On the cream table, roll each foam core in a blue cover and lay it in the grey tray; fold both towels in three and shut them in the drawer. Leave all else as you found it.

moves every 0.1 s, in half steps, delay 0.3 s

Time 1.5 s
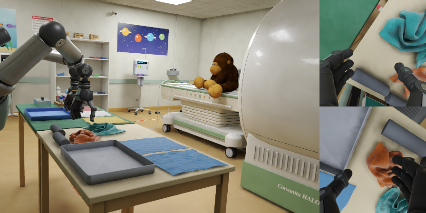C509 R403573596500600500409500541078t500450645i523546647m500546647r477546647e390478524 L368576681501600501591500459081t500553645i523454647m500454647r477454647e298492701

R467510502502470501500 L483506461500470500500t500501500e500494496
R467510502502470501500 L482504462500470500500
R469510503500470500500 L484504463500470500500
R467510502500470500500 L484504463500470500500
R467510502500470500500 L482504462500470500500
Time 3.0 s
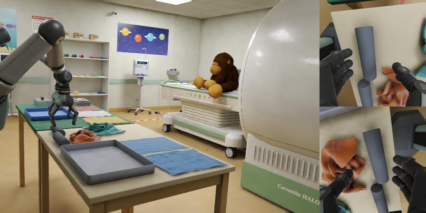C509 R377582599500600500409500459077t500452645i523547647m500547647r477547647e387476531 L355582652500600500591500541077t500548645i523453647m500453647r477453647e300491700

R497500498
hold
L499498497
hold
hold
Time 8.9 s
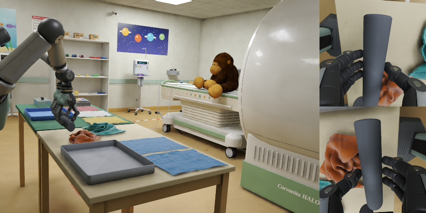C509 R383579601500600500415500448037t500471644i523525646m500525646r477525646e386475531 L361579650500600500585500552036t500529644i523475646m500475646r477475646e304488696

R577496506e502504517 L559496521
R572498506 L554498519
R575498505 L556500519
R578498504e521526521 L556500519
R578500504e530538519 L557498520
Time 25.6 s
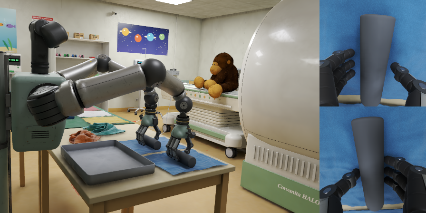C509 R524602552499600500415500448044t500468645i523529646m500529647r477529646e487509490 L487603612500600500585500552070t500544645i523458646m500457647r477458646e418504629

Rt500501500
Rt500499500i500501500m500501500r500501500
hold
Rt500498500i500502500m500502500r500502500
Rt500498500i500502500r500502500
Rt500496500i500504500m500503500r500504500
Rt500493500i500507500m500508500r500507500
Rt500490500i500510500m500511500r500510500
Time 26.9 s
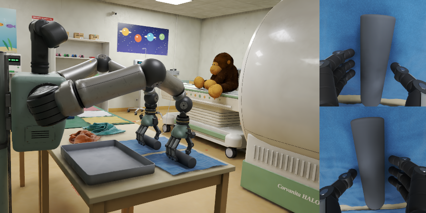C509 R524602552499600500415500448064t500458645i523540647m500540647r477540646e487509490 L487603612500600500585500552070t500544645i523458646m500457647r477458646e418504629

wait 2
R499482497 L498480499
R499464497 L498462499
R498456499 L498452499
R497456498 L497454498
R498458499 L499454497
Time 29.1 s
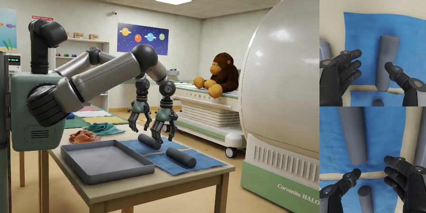C509 R504586565500600499415500448046t500467645i523531647m500531647r477530646e479497496 L474586614499600500585501552046t500533645i523469647m500469647r477469646e405495634

R440500538t500502500m500498500e473486536 L461500504t500499500
R442514534499500502500t500501500m500499500 L465514501499500502500i500501500m500501500r500501500
R445530533t500503499i500498499m500497499r500497499 L466530499499500502500t500496500i500502500m500502500r500502500
R449548534501500503500t500502500i500499500m500498500r500499500 L469548501t500499500r500501500
R454554529501500503500 L471554502499500502500t500498500i500501500m500501500
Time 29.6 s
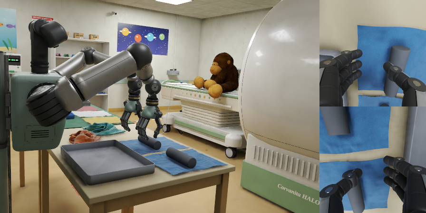C509 R488587576499600499415498448041t500470645i523529647m500529647r477529647e474496505 L463586616499600499585501552041t500530645i523472647m500471647r477471646e397494640

R472534517t500503500i500499500m500498500r500499500 L481536501t500495499i500503500m500503500r500503500
R489512503t500501500i500499500m500499500r500499500 Lt500499500i500501500m500501500r500501500
R497498496i500498500 Lr500501500
Rt500499500
Ri500499500 L499498497
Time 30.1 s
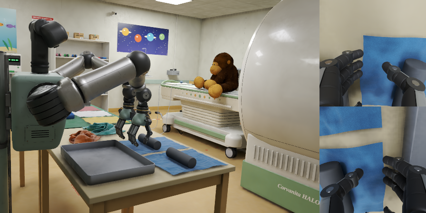C509 R477597584497600498415497448036t500473645i523527646m500526647r477527646e472502513 L457597617498600498585503552035t500527645i523474647m500474647r477474646e394500645

Lt500501500
R501508498 L501508498
R504526500 L504524500
R505534503 L505532503
R505528503 L505528503
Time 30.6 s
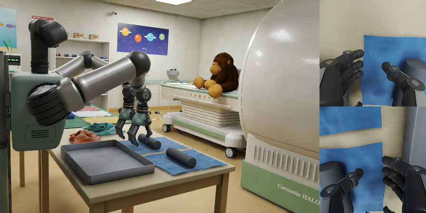C509 R477598584497600498415497448036t500472645i523526646m500526647r477527646e473502513 L457597617498600498585503552035t500527645i523474647m500474647r477474646e394500645

R503518499 L503520499500500500500
R499514497 L499514497
R497510496 L497510496
R499506497 L497506496
R499504497 L497506498
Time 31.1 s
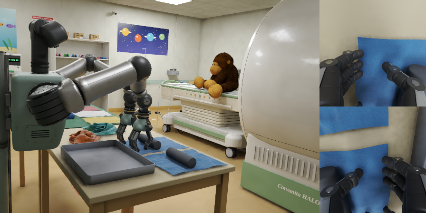C509 R478605585497600498415497448036t500472645i523526646m500526647r477527646e474507515 L458605618497600498585503552036t500527645i523474647m500474647r477474646e396504646

hold
hold
Rt500503500i500497500m500496500r500497500 L498504499t500498501i500503500m500503500r500503500
Rt500504500i500495500m500495500r500496500 L497502498t500496501i500505500m500505500r500505500
Rm500495500r500496500 L497500496
Rt500504500i500495500m500495500r500496500 Lt500496500i500505500m500505500r500505500
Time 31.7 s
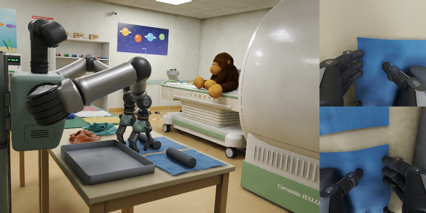C509 R478606584498600499415497448036t500472645i523526646m500526647r477527646e474508515 L458605618498600499585502552035t500527644i523474647m500474647r477474646e396505646

Rt500504500i500495500m500495500r500496500 L497502498t500495500i500505500m500505500r500505500
Rt500504500m500495500r500496500 L497502498t500495500i500505500m500505500r500505500
Ri500495500m500495500r500496500 Lt500495500i500505500m500505500r500505500
Rt500504501i500495500m500495500r500496500 Lt500495500i500505500m500505500r500505500
Rm500495500r500496500 Lt500495500i500505500m500505500r500505500
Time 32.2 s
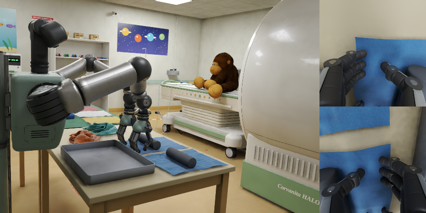C509 R478606585498600499415497448025t500476644i523520646m500519647r477521646e474508515 L458605618498600498585503552025t500524645i523481647m500480647r477480646e397505646

Rt500504500i500495500m500495500r500496500 Lt500495500i500505500m500505500r500505500
Rt500505500i500495500m500495500r500496500 Lt500496500i500505500m500505500r500505500
Rt500505500i500495500m500495500r500496500 Lt500496500i500505500m500505500r500505500
Ri500495500m500494500r500496500 Lt500496500i500505500m500505500r500505500
Rt500504500i500495500m500494500r500496500 Lt500496500i500505500m500505500r500505500
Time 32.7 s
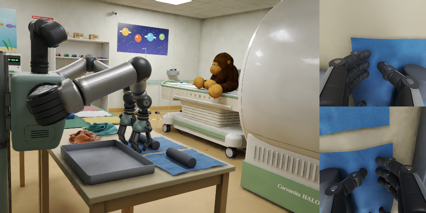C509 R478606585498600499415497448014t500480645i523513646m500512647r477515646e474508515 L458605618498600498585503552012t500517645i523488647m500488647r477487647e397505646

Rt500504500i500495500m500494499r500496500 Lt500496501i500505500m500505500r500505500
Rt500504500i500495500m500494499r500495500 Lt500496501i500506500m500506500r500505500
Rt500504500i500495500r500495500 Lt500496501i500505500m500506500r500505500
Rt500504500i500495500m500497500r500495500 Lt500495500r500504500
Rt500505500r500495500 Lt500494500
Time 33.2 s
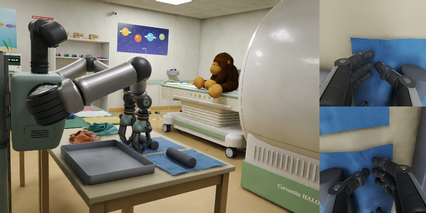C509 R478606585498600499415497448001t500486645i523506647m500504647r477510646e474508515 L458605618498600498585503552000t500512645i523495647m500494647r477494647e397505646

Rt500500499r500495500 Lt500494498i500503499m500505498r500502499
R499504497t500502499r500499499 Lt500490496i500505498m500508497r500504498
Rt500506497i500497498m500495498r500498498 Lt500487493i500506497m500510495r500506497
Rt500511496i500495497m500494497r500497498
Rt500512495i500495497m500493496r500496498
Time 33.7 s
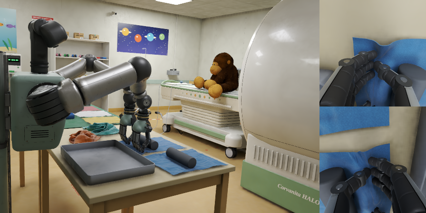C509 R478606585498600499415497448000t500488645i523500647m500502647r477503647e474508515 L458605618498600498585503552000t500509646i523500647m500496648r477499647e397505646

Rm500493497 Lt500489495
hold
hold
Ri500499500r500499500
hold
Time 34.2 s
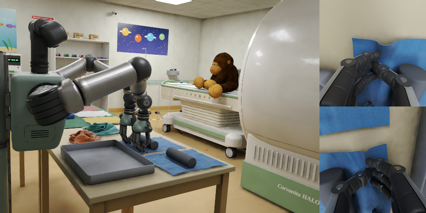C509 R478606585497600499415497448000t500491644i523496644m500503647r477500644e474508516 L458605618498600498585503552000t500507645i523505644m500495648r477505644e397505646

R497500496 L497500498
R499494497 L498494499
R501488498 L498488499
R501484498 L501484498
R499482497t500508497 L501482498e502488492
R501482498 L501482498m500512495
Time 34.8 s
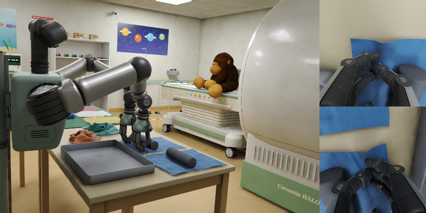C509 R479605585497600498415497448000t500492644i523495644m500504648r477499644e474508515 L458605618497600498585503552000t500506644i523505644m500494649r477505644e397504646

R503482499m500490496 L501482498
R501484498 L501484498t500501501i500491503m500502498r500491503
R499488497 L501488498
R499492497 Li500492502
Ri500504501m500494496 Lt500499499i500497500m500504498
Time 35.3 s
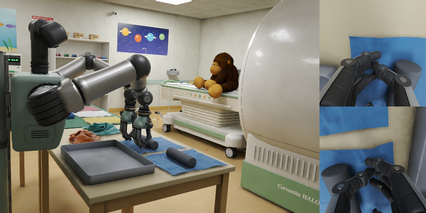C509 R479601585497600498415497448000t500492644i523495644m500505648r477499644e473506515 L458600618497600498585503552000t500506644i523505644m500494649r477505644e396502645

Rt500502499i500506501m500497497r500502501 Lr500499500
Rt500499500i500507502m500498498r500504502 Lt500498499
Lt500497499i500501500m500505498r500501499
Rr500502501
hold
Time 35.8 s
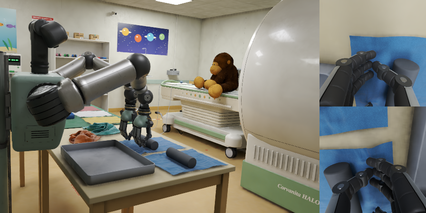C509 R479600585497600498415497448000t500492644i523499645m500506648r477499645e473505515 L459599618497600498585503552000t500507645i523497646m500493648r477497647e395501645

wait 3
Rt500502500m500496499
hold
Lt500498499m500504498
Rt500502499m500497498
hold
hold
R497500496 L497498496
R496500495t500496501i500507501m500503500r500507501 L496500495t500505500i500494501m500498499r500494501
R494500494501500498500t500485501i500519501m500513500r500519501 L494500494501500498500t500517500i500481501m500491499r500481501
R494502494t500479501i500524501m500519500r500523501 L494500494t500522500i500476500m500477500r500476501
Rt500479500i500518500m500522500r500517500 L493500496501500498500t500523500m500481500
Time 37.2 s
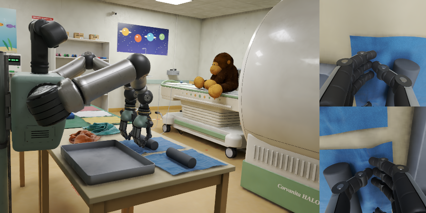C509 R479600585497600498415497448000t500491644i523502646m500506647r477502646e473505515 L458599618497600498585503552000t500507645i523498646m500492648r477497646e395501645

R496500495501500498500i500516500m500516500r500516500 L494500494i500484500m500484500r500485500
R494502494m500510499 L494500494501500498500m500492499
R494502494t500496500 L494500494
R494500494501500498500 L494500494503500499500i500498500
R493500496 L494502494
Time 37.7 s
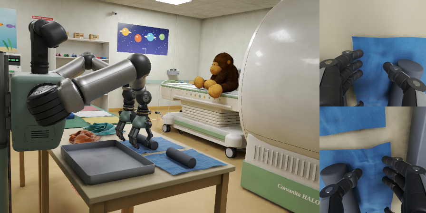C509 R478601584499600499415498448042t500469645i523528647m500529647r477528647e473505514 L457600617498600499585502552042t500531645i523472647m500471647r477472647e394502646

R496502495 L494502494501500498500
R496502495503500499500 L494500494
R496500495
L499498497
hold
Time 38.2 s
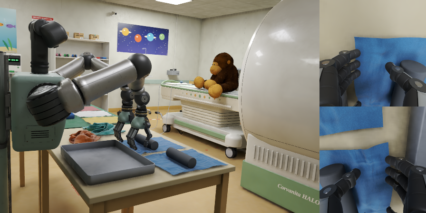C509 R477602583500600499415499448048t500467645i523532647m500532646r477532647e474505513 L456601616500600500585500552048t500534645i523468647m500468647r477468647e393502646

hold
R499504497 L499504497
R499508497 L499508497
R499510497 L499508497
R499510497 L498508499
R499510497 L497508498
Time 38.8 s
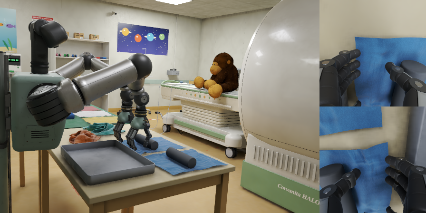C509 R476602583500600500415500448048t500467645i523532647m500532646r477532647e474505512 L455601616500600500585500552048t500534645i523468647m500468647r477468647e393502646

R499508497 L497508496
R499508497 L499510497
R499508497 L499508497
R499506497 L499504497
hold
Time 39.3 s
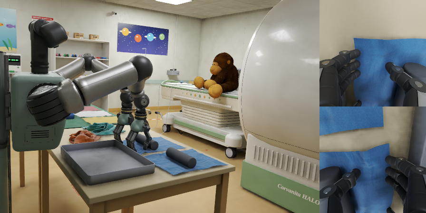C509 R476605583500600500415500448048t500467645i523532647m500532646r477532647e475507513 L455604616500600500585500552048t500534645i523468647m500468647r477468647e394504647

Lr500499500
hold
Rt500502500i500498500m500499501r500498500 Lt500498500i500502500m500502500r500502500
Rt500506500i500494500m500495501r500494500 Lt500495500i500506500m500505500r500506500
Rt500509500i500491500m500492500r500491500 Lt500491500i500509500m500508500r500509500
Rt500511500i500489500m500489500r500488500 Lt500489500i500511500m500511500r500511500
Rt500502500i500499500m500499500r500499500 Lt500497500i500501500m500501500r500501500
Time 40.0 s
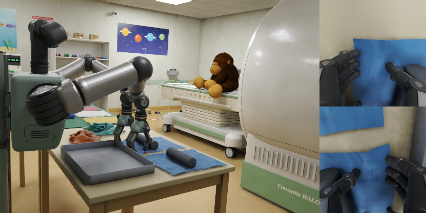C509 R476606583500600500415500448048t500467645i523532647m500532646r477532647e475507513 L455605616500600500585500552048t500534645i523468647m500468647r477469647e395504647

Rt500506498i500497499m500497499r500497499 Lt500495498i500503499m500503499r500503499
Rt500510497i500495499m500495499r500495499 L498500499t500491498i500505499m500505499r500505499
Rt500512497i500493499m500493499r500493499 Lt500489497i500507499m500507499r500507499
Lm500505499
Rt500507498i500496499m500495499r500495499 Lt500493498i500505499m500504499r500505499
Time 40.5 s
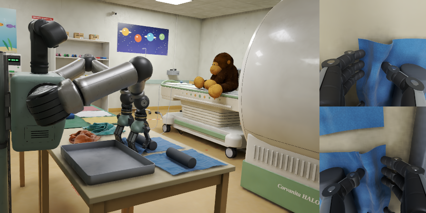C509 R477606583500600500415500448031t500476645i523524646m500524647r477523647e475508513 L455605616500600500585500552032t500526645i523477647m500476646r477477646e395504647

Ri500496499m500496499r500496499 Lt500495499i500504499m500504499r500504499
Ri500497500 Lt500496499i500504499
Rt500501500m500498500r500498500 Lt500497500m500503500r500503500
Rt500500501 Li500502500
Rt500498502i500501501m500500501r500500501 Lt500501501i500500501m500500501r500501501
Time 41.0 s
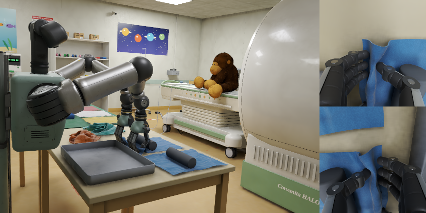C509 R476606583500600500415500448011t500487642i523516645m500516645r477516645e475508513 L455606616500600500585500552013t500514642i523485645m500484645r477485645e394504647

Rt500497502m500501501r500501501 Lt500502502r500500501
Rt500501500i500499500m500499500r500499500 Lt500499500i500501500m500501500r500501500
Rt500506498i500496499m500496499r500496499 Lt500494498i500504499m500504499r500504499
Rt500508497i500495499m500495499r500495499 Lt500492498i500505499m500505499r500505499
Rt500507497 Lt500494498r500504499
R498500499t500506498i500497499m500497499r500497499 Lt500495498i500504499m500504499r500503499
Ri500497500m500497500r500497500 Lt500496499r500503500
Li500503500m500504500
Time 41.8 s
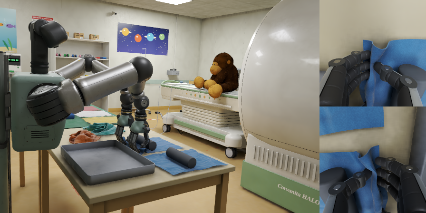C509 R477606583500600500415500448004t500490642i523512645m500512645r477512645e475508513 L455606616500600500585500552003t500509641i523490645m500489645r477490645e394504647

Rt500503499r500498500 Lr500502500
Rt500504499i500498500m500496499r500498499 Lt500496499i500502500m500505499r500502499
R499500497 Lt500495498i500502499m500506498r500503499
Rt500505499r500498500
Ri500499500m500495499r500498500 Li500502500
Ri500499500
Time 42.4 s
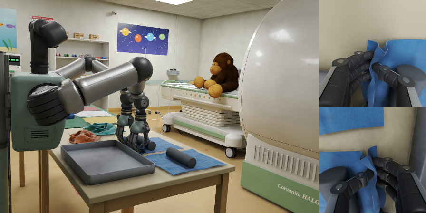C509 R476606583500600500415500448000t500494641i523508645m500511645r477508645e475508513 L455605616500600500585500552000t500507642i523494645m500489646r477494645e394504647

R499492497t500505498i500498500e493492505 L501492498
R501482498t500506498m500494499r500498500 L503482499t500494498
R503478499m500493498 L503476502
R504476500i500498500r500497500 L503476502m500507498
R506478501t500506497r500497499 L506478501i500501500r500502500
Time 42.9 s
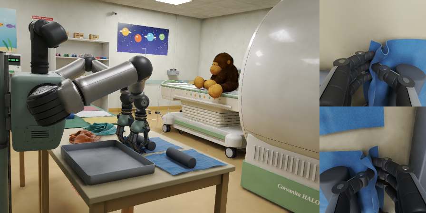C509 R477605583500600500415500448000t500494642i523506645m500511646r477507645e475507513 L456605616500600500585500552000t500507642i523496644m500489646r477496644e394504647

R508480502t500507497m500492498 L508480502
R510480503r500497499 L507480504i500502500e504488493
R510480503 L509480505t500494497m500508497e505486491
R510482506i500499499m500491497 L510480506t500493497r500502499
R511484504 L510482506i500501499
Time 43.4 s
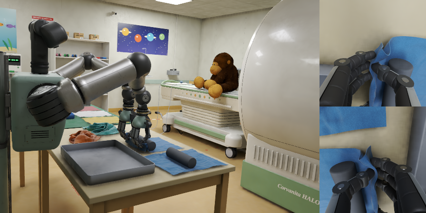C509 R478600584500600500415500448000t500495642i523504645m500512647r477505645e473504513 L458599617500600500585500552000t500506642i523496645m500489646r477496645e394502646

R508488502 L507488504
hold
L499498497
hold
hold
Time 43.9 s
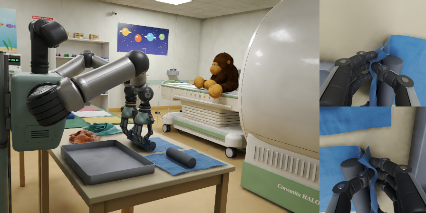C509 R481596586500600500415500448000t500495643i523503644m500511647r477505645e471502514 L460595619500600500585500552000t500506642i523498644m500489646r477496645e394499644

hold
R504492500 L503492502
R510486503 L510486506
R511484504t500508497 L513484505
R511484504 L513486505
R510486506 L514488508
R512490507r500497499 L514488508
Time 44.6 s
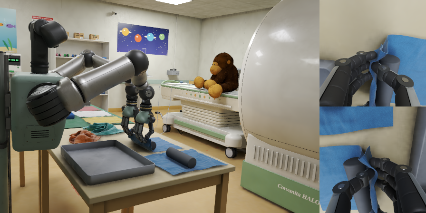C509 R483594587500600500415500448000t500495643i523503644m500511647r477505645e471502515 L462593620500600500585500552000t500506642i523498644m500489646r477496645e395499644

R515492506i500499500m500490496 L514490508
R515492506t500508496 L514492508
R515492506 L514492508
R514494508 L514494508
R516494509r500497499 L516494509
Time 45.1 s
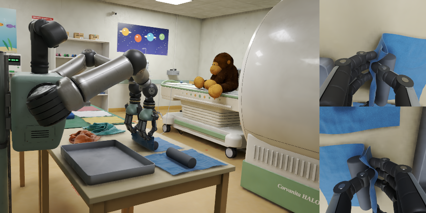C509 R487592589500600500415500448000t500495643i523503644m500512647r477504645e469501517 L466591622500600500585500552000t500506642i523498644m500489646r477496644e397498642

R517496507 L516496509
R517498507 L516498509
R515500506 L516498509
R515500506 L516498509
R517500507 L516500509
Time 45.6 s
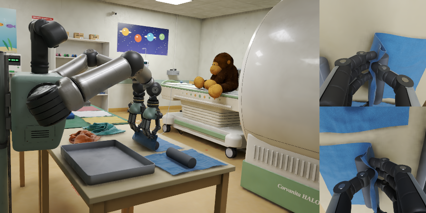C509 R491590592500600500415500448000t500495643i523502644m500512647r477504645e466502521 L470590625500600500585500552000t500506642i523498644m500489646r477496644e400498640

R516500509 L516500509
R514500508 L514500508
R508500502 L507500504
hold
R500498496500500500500 L499498497
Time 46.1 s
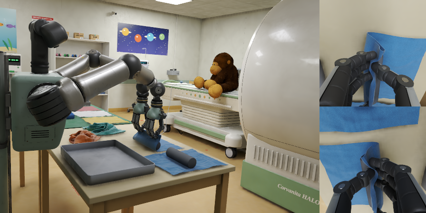C509 R496591595500600500415500448000t500495643i523502644m500512647r477504645e464505526 L475590628500600500585500552000t500506642i523498644m500489646r477496644e403498639

hold
hold
R503500499501500498500 L502498501501500498500t500494497
R506498501502500497500t500498499i500508502m500498498r500506500 L505498503502500497500t500503500i500491502m500500499r500493501
R506498501502500497500t500479502i500518503m500514500r500517502 L508498502503500495500t500520503i500478504m500485501r500482503
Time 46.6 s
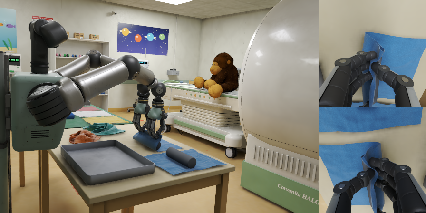C509 R497591596500600500415500448000t500495643i523502644m500512647r477504645e463506527 L476590629500600500585500552000t500506642i523498644m500489646r477496644e404499638

R506498501502500497500t500473503i500532503m500519500r500530502 L508498502t500529503i500473503m500479501r500469502
R505498503503500495500t500469502m500524500r500526501 L508498502502500497500t500527502i500472501
R507498504i500519500r500518500 L508498502505500496500t500520500i500482499m500484499r500482499
R508498502504500497500i500509499m500510499r500510499 L508498502i500489499m500490499r500491499
R506500501505500496500 L508496502502500497500
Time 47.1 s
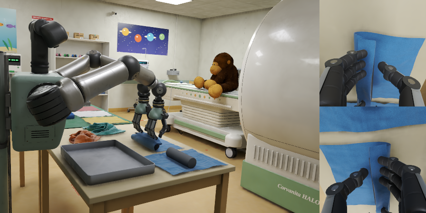C509 R499591597503600501415503448030t500478645i523524647m500525647r477524647e462507527 L478590630503600501585497552032t500524645i523477647m500475647r477475647e404499638

R507498499503500495500i500502500 L508498502503500495500t500503500
R506498501502500497500 L505498503503500495500
R507498504502500497500t500499500 L505498503502500497500
R507500504503500495500 L507498504502500497500
R506498501503500495500 L508498502503500495500e505498496
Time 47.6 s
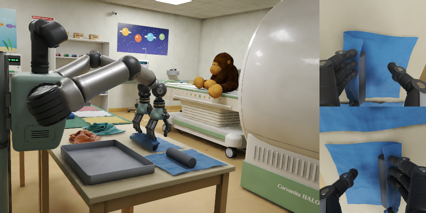C509 R501591598506600504415507448059t500461645i523537647m500538646r477538646e463507527 L481590631507600504585492552059t500539645i523462646m500462647r477462646e404499638

R506498501505500496500 L508498502503500495500
R506498501 L508498502503500495500
R509500500502500497500 L507500504
R508500502503500495500 L507500504502500497500
R506500501503500495500 L507498504505500496500e505510503
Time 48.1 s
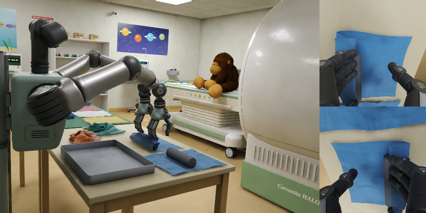C509 R503591600510599507415512448060t500461645i523538647m500538646r477538646e463507527 L483590633510599506585488552059t500539645i523462646m500462647r477462646e404498638

R503498499
hold
hold
L499498497
hold
